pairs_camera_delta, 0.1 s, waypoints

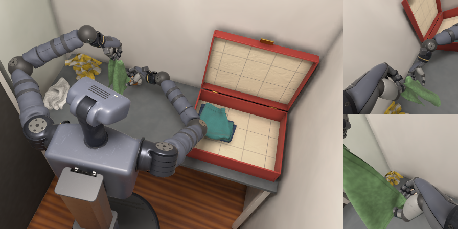R -234 -178 1674, -82 44 37, -21 -83 52, 37, tips 15 20 124, 21 73 125, 4 72 126, -12 73 122, -28 75 109. L -263 -261 1494, -6 55 83, -74 54 -41, 0, tips 16 -43 122, 19 -59 125, 4 -57 124, -13 -52 121, -28 -53 109. Base. Camera 1484, 7 -55 -83

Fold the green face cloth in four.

R: position x=+1 y=+0 z=+0 rotation rx=+0.0 ry=+0.0 rz=+0.0 grip=-5 thumb thumb_x=+0 thumb_y=+2 thumb_z=+0 index index_x=+0 index_y=-4 index_z=+0 middle middle_x=+0 middle_y=-5 middle_z=+0 ring ring_x=+0 ring_y=-4 ring_z=+0 little little_x=+0 little_y=-4 little_z=+0 | L: position x=+0 y=+0 z=+0 thumb thumb_x=+2 thumb_y=-23 thumb_z=-12 index index_x=+0 index_y=+18 index_z=-7 middle middle_x=+0 middle_y=+7 middle_z=-4 ring ring_x=+0 ring_y=+0 ring_z=+0 little little_x=+0 little_y=+0 little_z=+0 | base forward=+0 left=+0 turn_left=+0.0
